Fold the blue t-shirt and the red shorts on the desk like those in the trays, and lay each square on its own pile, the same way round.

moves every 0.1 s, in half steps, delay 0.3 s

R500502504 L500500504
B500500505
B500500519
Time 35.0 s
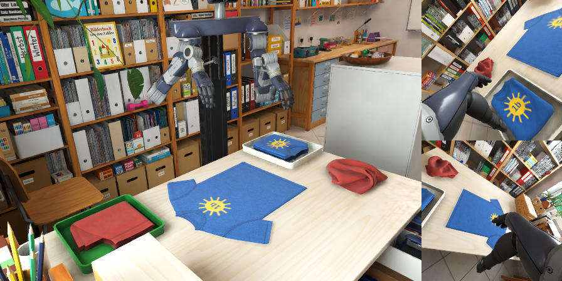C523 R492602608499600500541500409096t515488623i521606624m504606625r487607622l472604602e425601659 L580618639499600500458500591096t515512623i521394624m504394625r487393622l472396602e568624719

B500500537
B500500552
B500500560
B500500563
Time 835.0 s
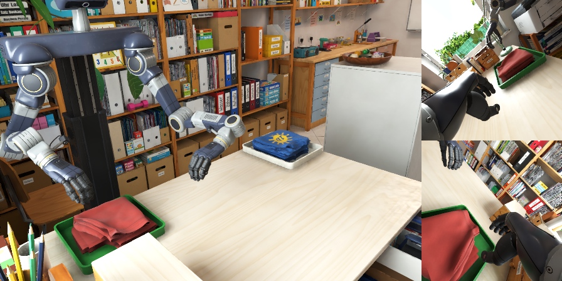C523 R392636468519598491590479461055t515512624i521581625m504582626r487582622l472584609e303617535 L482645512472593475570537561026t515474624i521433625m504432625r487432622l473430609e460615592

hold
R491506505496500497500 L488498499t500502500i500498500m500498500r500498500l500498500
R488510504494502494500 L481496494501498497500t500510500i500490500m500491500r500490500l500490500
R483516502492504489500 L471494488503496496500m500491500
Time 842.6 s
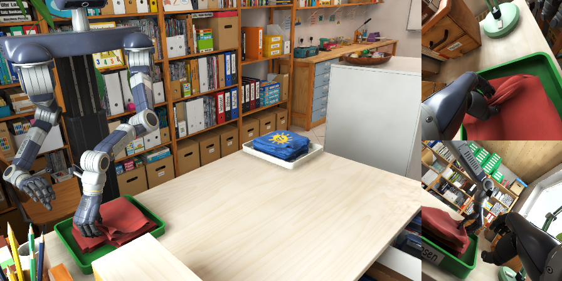C523 R355651486560561448547421460055t515512624i521581625m504582626r487582622l473584609e317601586 L396668469514595527544470585019t515477625i521441626m504444626r487447622l472442609e427603551

Li500507498m500506499l500505500
Lt501484497i499507497m500504498
Lt503470492i498512495m501506496
Lt505459486i498515493m501509495
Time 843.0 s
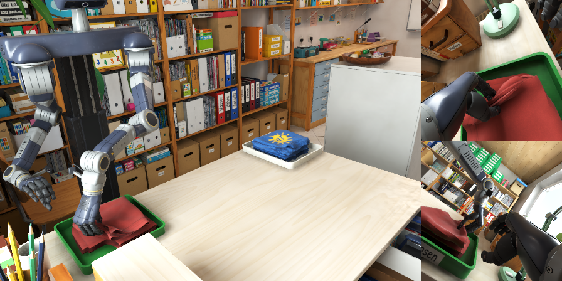C523 R355651486560561448547421460055t515512624i521581625m504582626r487582622l473584609e317601586 L396668469514595527544470585015t514478625i522448626m504449626r487452622l472448609e427603551

Lt505461485i498516492
Lt505462485
Lt505463485i498518491m500510495
L500502509
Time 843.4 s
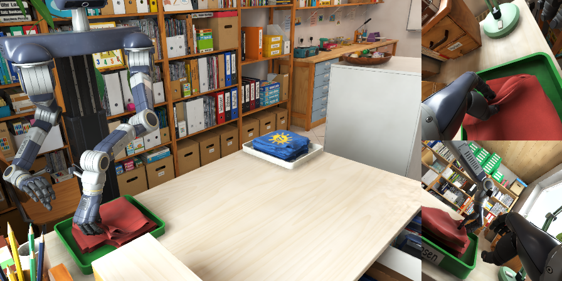C523 R355651486560561448547421460055t515512624i521581625m504582626r487582622l473584609e317601586 L396667469514595527544470585007t514474625i520452625m505452625r487453622l472451609e427603551

Lt505463485m502511495
L502502508t505462485m503510495
L502502508
hold
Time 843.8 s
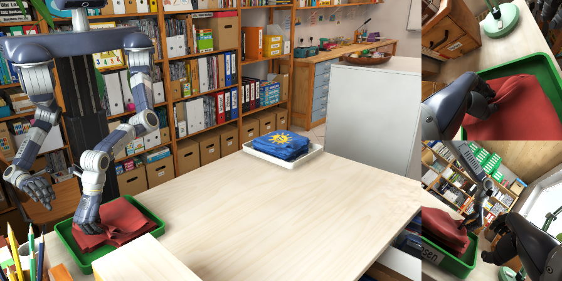C523 R355651486560561448547421460055t515512624i521581625m504582626r487582622l473584609e317601586 L396667469514595527544470585005t514472624i521451625m502452625r487453622l472451609e427603552

L503502510
hold
L501502511
L501500511
hold
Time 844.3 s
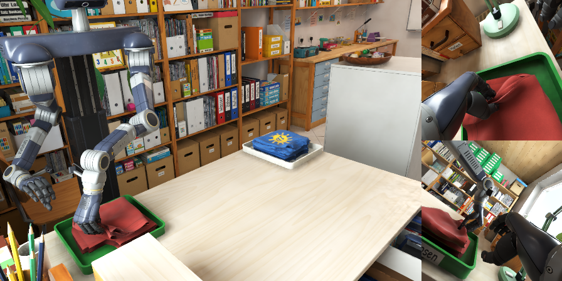C523 R355651486560561448547421460055t515512624i521581625m504582626r487582622l473584609e317601586 L397667469514595526544470585005t514472625i522451625m504452626r487453622l472451609e428604552

L502500508
L502498508
hold
L501498511
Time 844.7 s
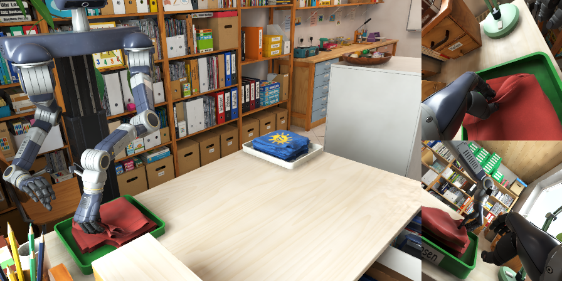C523 R355651486560561448547421460055t515512624i521581625m504582626r487582622l473584609e317601586 L397667469514595526544470585005t514471625i522451625m504452626r487453622l472451609e428604552

hold
hold
L501500506
hold
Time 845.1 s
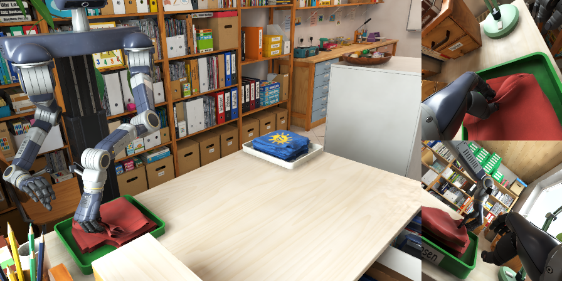C523 R355651486560561448547421460055t515512624i521581625m504582626r487582622l473584609e317601586 L397666470514595526544470585005t514471625i522451625m504451626r487453622l472451609e428604553

hold
L501496506496500502500
L502488508493500504500
L502482508489500506500e521500505
L500478509486500508500
L502476508483500507500
R499502503 L503478510485500506500
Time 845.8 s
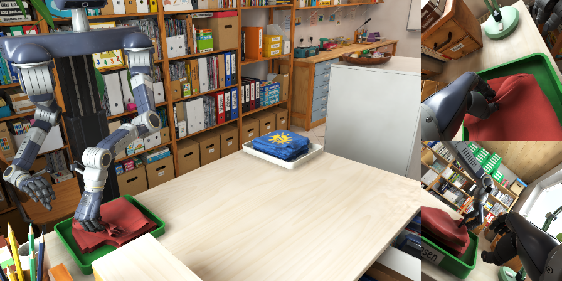C523 R355651485560561448547421460055t515512624i521581625m504582626r487582622l473584609e317601586 L397665470512596524544473585005t514471625i522451625m504451626r487453622l472451609e430606554

L501480511486502508500
L500482509486502508500
L502482508486500508500
L503482510486500508500
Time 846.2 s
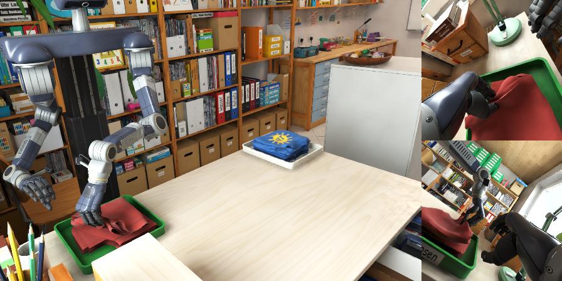C523 R355651486560561448547421460055t515512624i521581625m504582626r487582622l473584609e317601586 L397660470507599513545485588004t514471625i522451625m504451626r487453622l472451609e434610560

L501484511484500509500
L501488511486500508500
L501490511489500506500t505463485
L502492508490500503500
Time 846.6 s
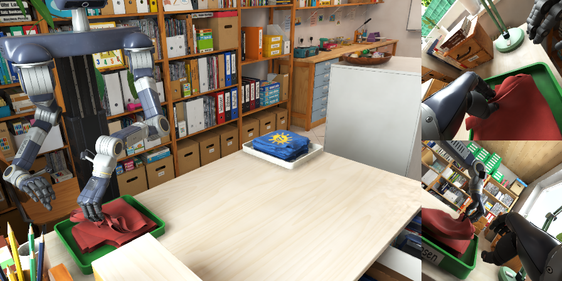C523 R355651485560561448547421460055t515512624i521581625m504582626r487582622l473584609e317601586 L398656471501600502546498589004t514470625i522451625m504451626r487453622l472451609e436615567

hold
hold
Lt505463484i497520490
hold
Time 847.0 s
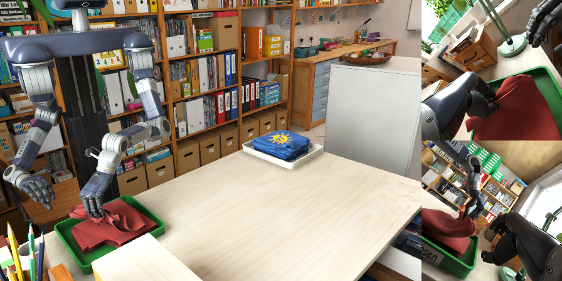C523 R355650486560561448547421460055t515512624i521581625m504582626r487582622l473584609e317601586 L398654472497600494546507589004t514470625i522451625m504451627r487453622l472451609e436618573

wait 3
L496502505
hold
hold
L498500505
hold
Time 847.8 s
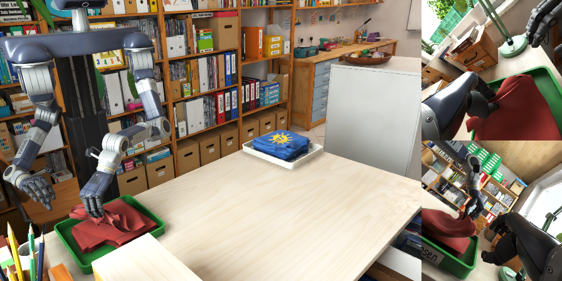C523 R355651486560561448547421460055t515512624i521581625m504582626r487582622l473584609e317601586 L398653472497600492546508589004t514470625i521451625m504450627r487453622l472451609e436618573

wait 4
R494506501496500493500
R486512499491500487500
R482514496487500484500
R479514495484500483500
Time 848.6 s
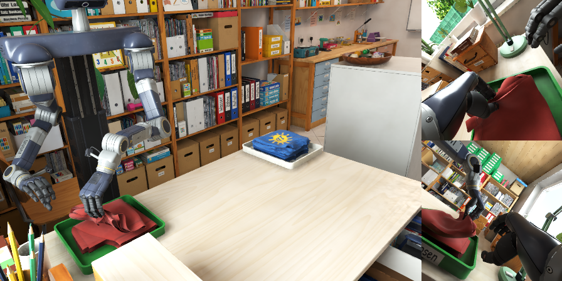C523 R355651486560561448546421461055t515512624i521581625m504582626r487582622l473584609e317601586 L398653472497600492546508589004t514470625i521451625m504450627r487453622l472451609e436618573

R478516496483500482500
R479516495485500481500
R481516494487498484500e520540453
R485512497489498488500e525536457
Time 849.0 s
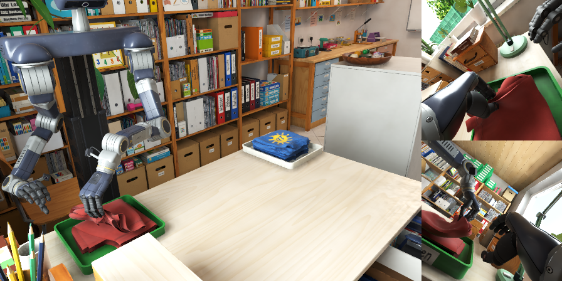C523 R351652484567547442536412469055t515512624i521581625m504582626r487582622l473584609e319607581 L398653472497600492546508589004t514470625i521451625m504450627r487453622l472451609e436618573

R493508499494500492500
hold
hold
hold
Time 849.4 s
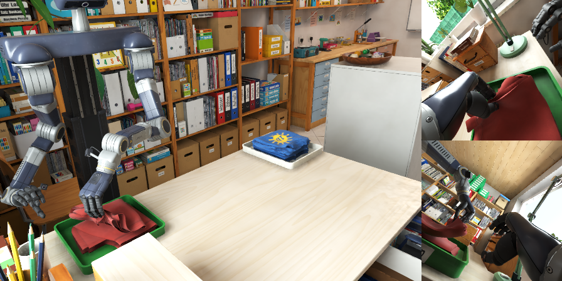C523 R348654483572534439526406478055t515512624i521581625m504582626r487582622l473584609e323615573 L398653472497600492546508589004t514470625i521451625m504450627r487453622l472451609e436618573

L498500505496500502500
L497500504493500504500
L497502504489500506500
L497502504486502508500
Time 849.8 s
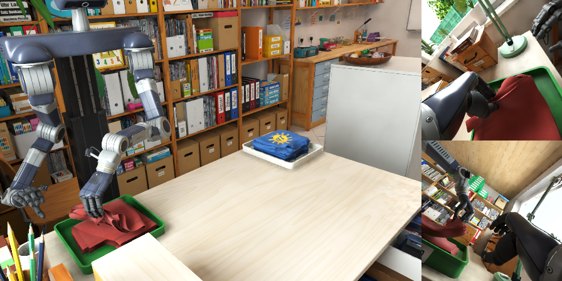C523 R348654483572533439525406478055t515512624i521581625m504582626r487582622l473584609e323615572 L398653472497600492546508589004t514470625i521451625m504450627r487453622l472451609e436618573

L497502504482502509500
L497500504482500509500
L496500505482500509500
L495502503482500509500
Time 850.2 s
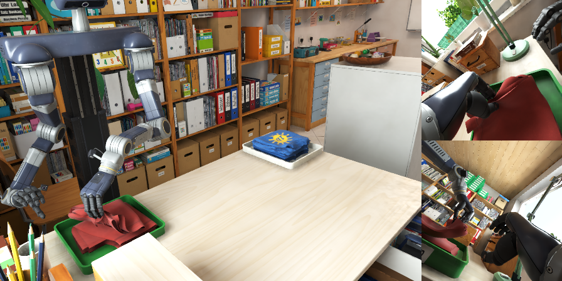C523 R348654483572533439525406478055t515512624i521581625m504582626r487582622l473584609e323615572 L397654471491598483546519587004t514470625i521451625m504450627r487453622l472451609e435620577

L496502502481500508500
L496502505481500508500
L494504506482500509500
L494506506482500509500
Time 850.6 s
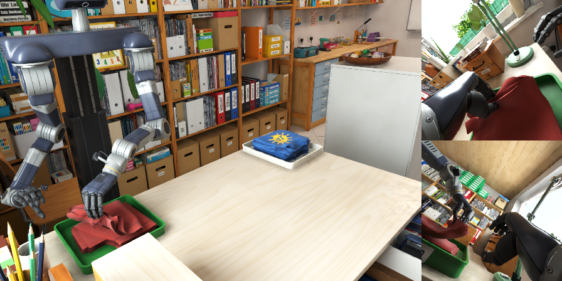C523 R348654483572533439525406478055t515512624i521581625m504582626r487582622l473584609e323615572 L397654470484594470543534584004t514470625i521451625m504450627r487453622l472451609e434623583

L496508505482502509500
L494508506482502509500
L494506506482502509500
L497508506484500509500
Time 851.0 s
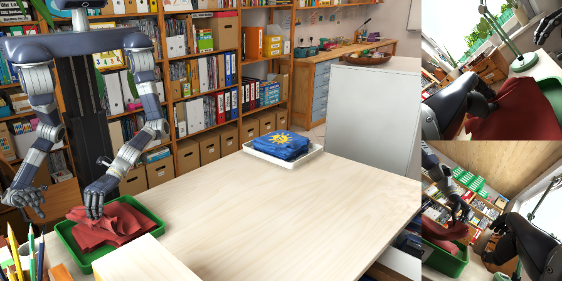C523 R348654483572533439525406478055t515512624i521581625m504582626r487582622l473584609e323615572 L396654470478588458541547578004t514470625i521451625m504450627r487453622l472451609e432625589

L498508505488500507500
L497504504490500503500
hold
L498498505498500501500
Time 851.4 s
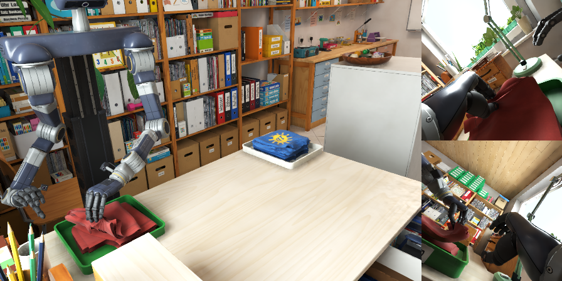C523 R348654483572533439525406478055t515512624i521581625m504582626r487582622l473584609e323615572 L395656470473581449538558572004t514470625i521451625m504450627r487453622l472451609e432626593

hold
hold
hold
hold
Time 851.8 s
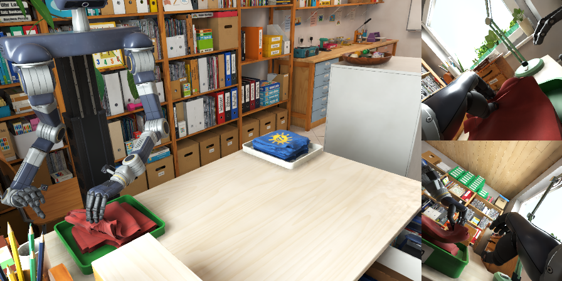C523 R348654483572533439525406478055t515512624i521581625m504582626r487582622l473584609e323615572 L396657469472579445536562570004t514469625i521451625m504450627r487453622l472451609e431626593

hold
L497496504
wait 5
L498502505502500499500
L497504504505500497500
L494508501507500496500
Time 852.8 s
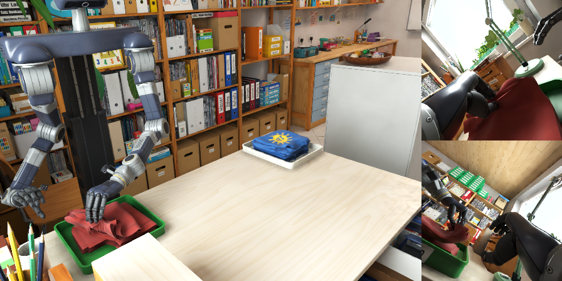C523 R348654483572533439525406478055t515512624i521581625m504582626r487582622l473584609e323615572 L395656469471579445536562570004t514469625i521451625m504450627r487453622l472451609e431626593

L493510499509500495500
L493514499511502494500
L493514499512502493500
L491514500514500492500e522484456
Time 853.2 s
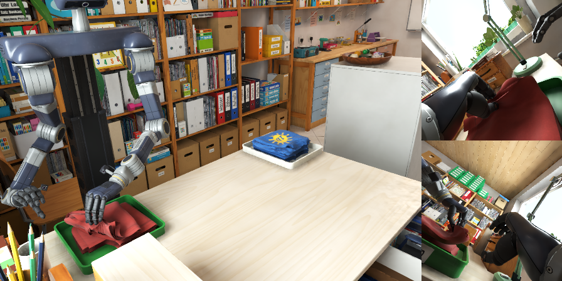C523 R348654483572533439525406478055t515512624i521581625m504582626r487582622l473584609e323615572 L395658469473581448537559572004t514469625i521451625m504450627r487453622l472451609e432626592

L492512502516500491500e520482457
L495508503516500491500e515484460
L496506505516500491500e510484460
L497506506516500491500
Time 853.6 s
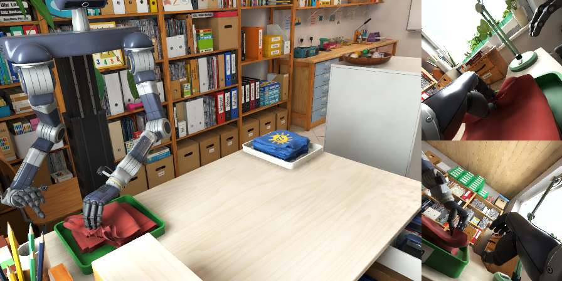C523 R348655483572533439525406478055t515512624i521581625m504582626r487582622l473584609e323615572 L394662468477587457541549577004t514469625i521451625m504450627r487453622l472451609e434624587

L498508505516500491500
L498508505516500491500
L499508507516500491500
L501510506516500491500
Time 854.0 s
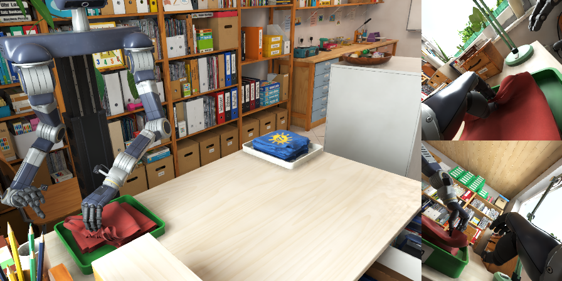C523 R348654483572533439525406478055t515512624i521581625m504582626r487582622l473584609e323615572 L394664468482593467543537582004t514470625i521451625m504450627r487453622l472451609e435623583

L501510506516500491500
L501510506516500491500
L502510508516500491500
L502508508516502491500
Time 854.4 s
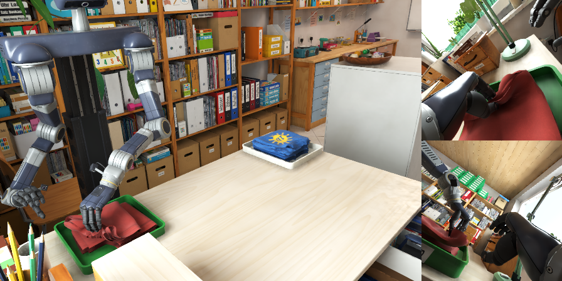C523 R348655483572533439525406478055t515512624i521581625m504582626r487582622l473584609e323615572 L394664468487596476544527585004t514470625i521451625m504450627r487453622l472451609e435621578

L502510508516502491500
L503510510518500491500
L504510512518500491500
L504510512516502491500
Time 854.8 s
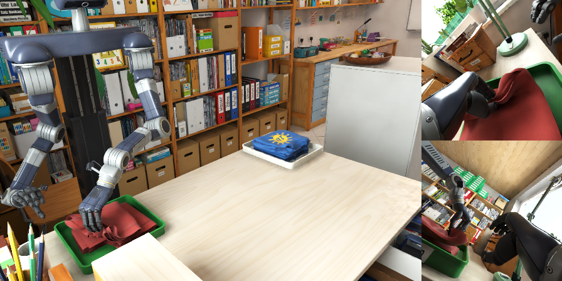C523 R348655483572533439525406478055t515512624i521581625m504582626r487582622l473584609e323615572 L395665468494599488546514588004t514470625i521451625m504450627r487453622l473451609e435618573

L504508512516502491500
L505510513518500491500
L505510513518500491500
L505508513516502491500
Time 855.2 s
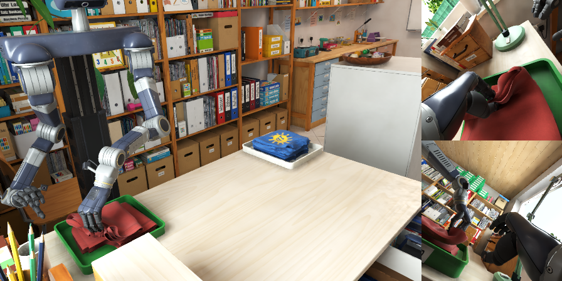C523 R348655483572533439525406478055t515512624i521581625m504582626r487582622l473584609e323615572 L396665469500600499546501589004t514470625i521451625m504450627r487453622l473451609e436615568

L505508513516502491500
L505508513514500492500
L505508513512500496500
L505508513510500497500
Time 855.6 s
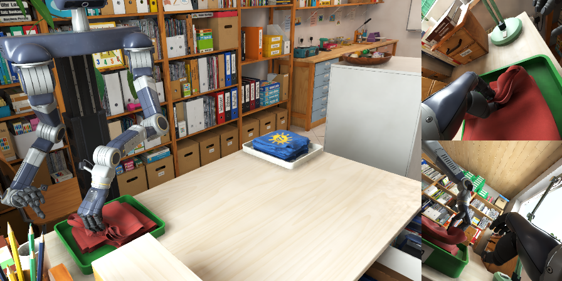C523 R348655483572533439525406478055t515512624i521581625m504582626r487582622l473584609e323615572 L397665470505599509546490588004t514470625i521451625m504450627r487453622l473451609e435612562

R499502503 L504506512507502496500
hold
hold
hold
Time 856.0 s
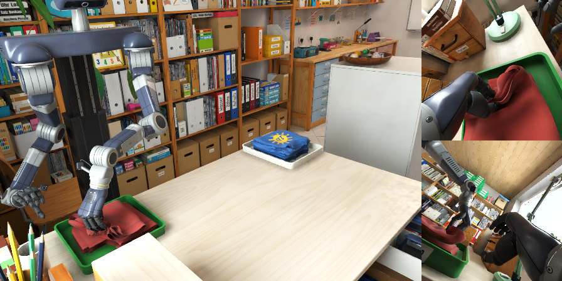C523 R348655483572533439525406478055t515512624i521581625m504582626r487582622l473584609e323615572 L398665471509598517545480587004t514470625i521451625m504450627r487453622l473451609e434609559

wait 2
L501502511504502498500
L504496512507506496500
L505496513508508498500
L505498513506510499500
L509500516505510497500
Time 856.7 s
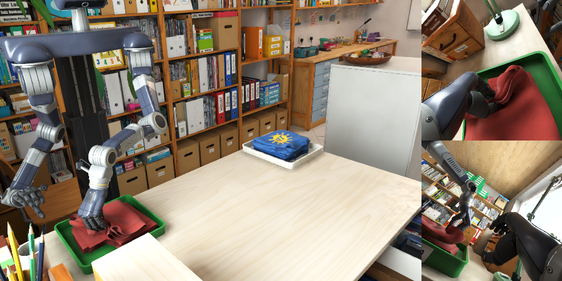C523 R348655483572533439525406478055t515512624i521581625m504582626r487582622l473584609e323615572 L399665471511598519545478586004t514470625i521451625m504450627r487453622l473451609e434608558

L511500517503510496500
L510502519502510499500
L510502519502508499500
hold
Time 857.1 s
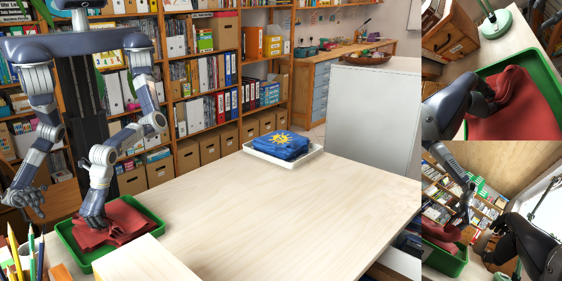C523 R348655482572533439525406478055t515512624i521581625m504582626r487582622l473584609e323615572 L400665473514596523551473582004t514470625i521451625m504450627r487453622l473451609e434607557

hold
L501502506
hold
hold
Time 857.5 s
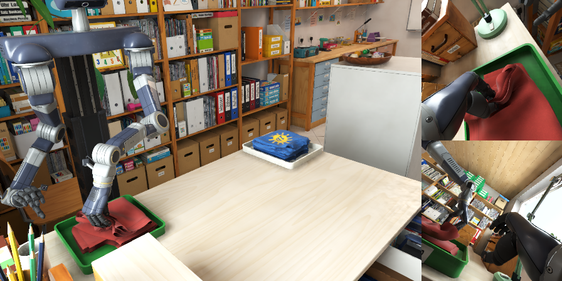C523 R348655483572533439525406478055t515512624i521581625m504582626r487582622l473584609e323615572 L402665475515596523554473580004t514470625i521451625m504450627r487453622l473451609e436608558

hold
L502502508
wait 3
Lt504467487i498515493m501509495r500498500l499497501
L500500504t502485495i500498499m500493499r499486502l497489502
Lt501507499i500478501m500479499r498472502l498477501
L497500504498502501500t501516500i500475501m501472501r500471500l500477500
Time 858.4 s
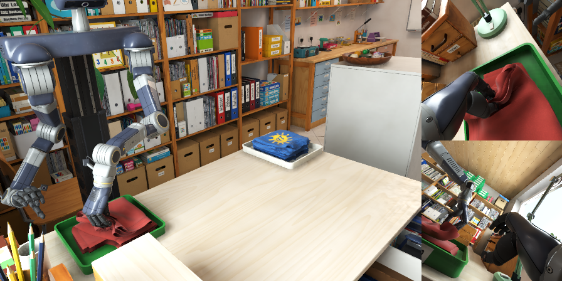C523 R348655483572533439525406478055t515512624i521581625m504582626r487582622l473584609e323615572 L402665475516596523554473580004t514470625i521451625m504450627r487453622l473451609e436608558

Lt501520500i499479499m501479498r501484498
L497500504t500512500i499487498m501490498r502494498l501492499
L497500504t500504500i500495499m500498499l502493499
L497500504498500501500t500500501r501499499
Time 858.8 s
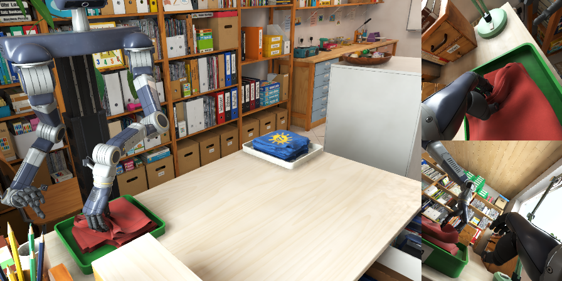C523 R348655483572533439525406478055t515512624i521581625m504582626r487582622l473584609e323615572 L402665475515596522555473579028t515475624i521433626m504430627r485427624l470430611e436608558

L497500504t500499500
L497500504m500501500
L497500504498500501500
L497498504
